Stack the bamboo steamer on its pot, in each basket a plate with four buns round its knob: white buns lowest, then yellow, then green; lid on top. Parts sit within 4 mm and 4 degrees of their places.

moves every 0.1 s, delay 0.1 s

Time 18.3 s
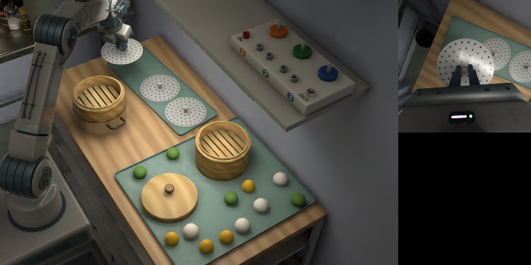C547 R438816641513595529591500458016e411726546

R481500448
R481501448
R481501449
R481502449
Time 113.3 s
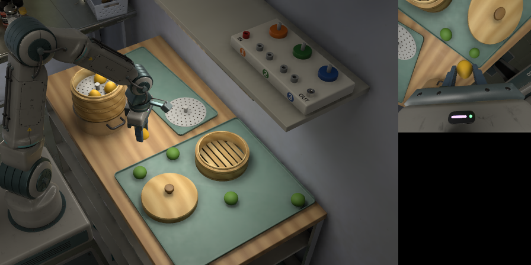C547 R463819542500600499478499403037e408701507

R463484540501497500500e483498500
R463484540500496500500
R464485539500496501500
R463484539500496501500
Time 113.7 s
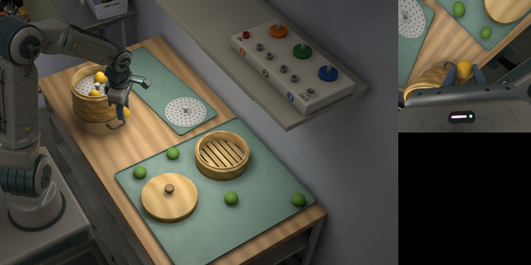C547 R448812559501600500482500402037e401700506

R463485540500497501500
R462487540500497500500
R462489541501497500500
R462491541501496500500
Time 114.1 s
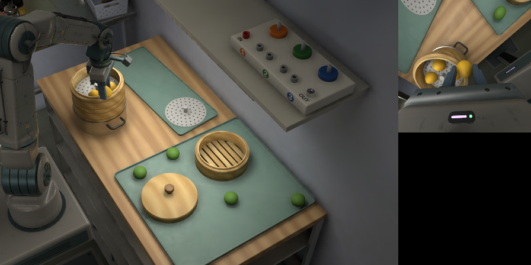C547 R432806575500600499487499401037e397701509

R463496540
R464503538500498501500
R473512529
R484517518500499500500
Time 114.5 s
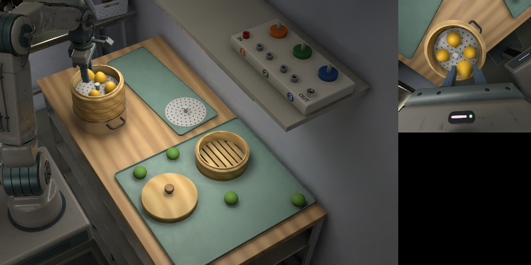C547 R416804592500600500491500400037e393704517

R494513507
R498505502
hold
hold
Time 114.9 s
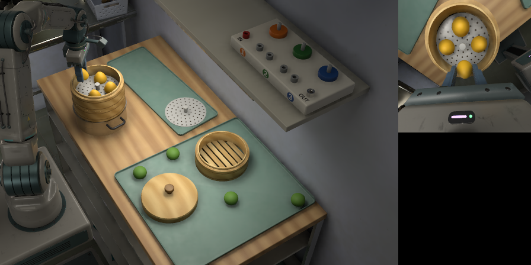C547 R412809597500600500492500400037e391707523

hold
R501514500
R501529500
R501533500e497509517
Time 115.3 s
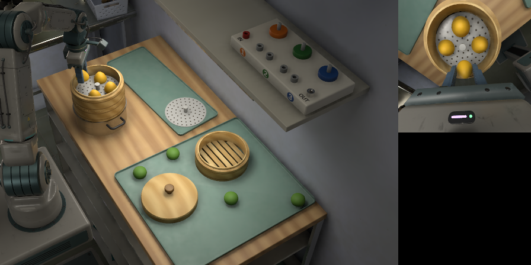C547 R412813597500600500492500400037e391707524

R501526500
R500514500
R500506500500500500516
hold
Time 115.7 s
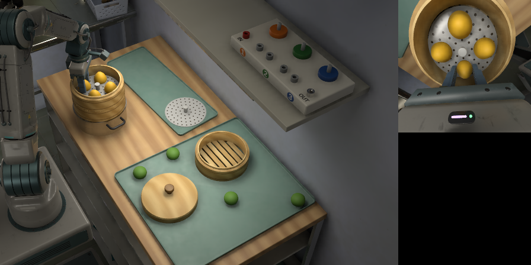C547 R412822597500600500492500400040e390710530

hold
hold
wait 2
R500484499
R502468499
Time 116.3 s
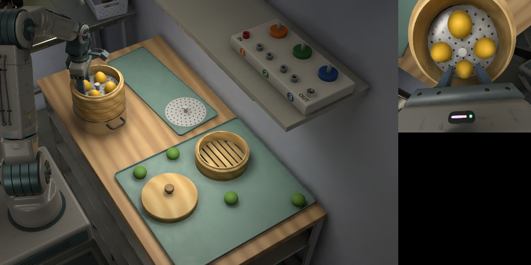C547 R412822597500600500492500400053e390710530

R512459495
R524462491500499500500
R538474486500494500500
R547486482500489500481
